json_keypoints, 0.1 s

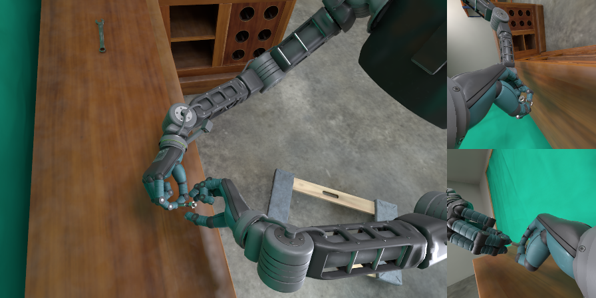R 736 -96 1056, 26 87 -41, 82 3 58, 0, tips 18 35 106, 20 50 107, 6 45 63, -10 43 56. L 704 -75 1082, 59 -59 -55, 76 63 13, 30, tips 15 -24 124, 24 -69 125, 6 -69 125, -10 -40 65. Base. Camera 827 66 1629, -40 -33 -85, -78 62 13
{"right": {"points": [704.2, -200.5, 1105.5, 727.7, -96.3, 1049.9, 744.0, -95.7, 1061.5], "thumb": [18.0, 34.9, 105.8], "index": [19.6, 50.1, 106.7], "middle": [6.5, 44.6, 62.6], "ring": [-10.0, 43.1, 56.1]}, "left": {"points": [632.8, -4.1, 1148.0, 722.6, -59.4, 1085.5, 684.5, -91.1, 1078.8], "thumb": [14.7, -24.1, 124.4], "index": [24.0, -69.2, 125.4], "middle": [6.2, -69.0, 125.0], "ring": [-10.2, -40.1, 65.5]}, "base": [0.0, 0.0, 0.000]}

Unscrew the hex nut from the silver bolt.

{"right": {"points": [704.3, -200.7, 1105.5, 727.6, -96.5, 1049.9, 744.0, -95.9, 1061.5], "thumb": [21.1, 53.0, 96.8], "index": [24.6, 30.2, 86.7], "middle": [6.4, 44.1, 62.8]}, "left": {"points": [634.2, -3.6, 1149.9, 724.0, -67.1, 1095.9, 683.9, -82.3, 1070.1], "thumb": [14.7, -24.2, 124.4], "index": [23.9, -69.5, 125.5], "middle": [6.2, -69.8, 125.1], "ring": [-10.2, -40.0, 64.8]}, "base": [-0.1, 0.0, 0.000]}
